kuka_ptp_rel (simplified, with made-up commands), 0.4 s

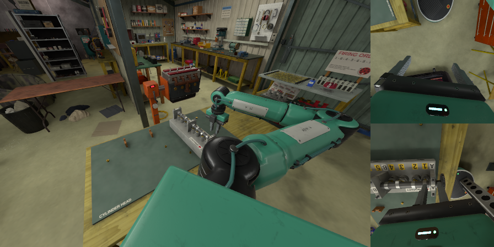R joints 93 136 -93 126 -91 92 101, 154 -625 201, -2 2 -100, -93 37 3, 26. L joints 159 55 -115 110 -43 110 -92, 378 297 573, -1 0 -100, -57 82 1, 110. Torso joints 720. Base. Head -66 38. Camera 87 -79 664, 32 -71 -62, -91 -41 0

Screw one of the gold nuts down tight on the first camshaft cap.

R: PTP_REL {A1 -1.63, A2 0.46, A3 2.30, A4 -7.86, A5 1.04, A6 -0.16, A7 -24.52}
L: PTP_REL {A1 0.43, A2 -0.79, A3 0.36, A4 -1.71, A5 0.64, A6 1.12, A7 -0.42}
SET_torso({t1 -11.9})
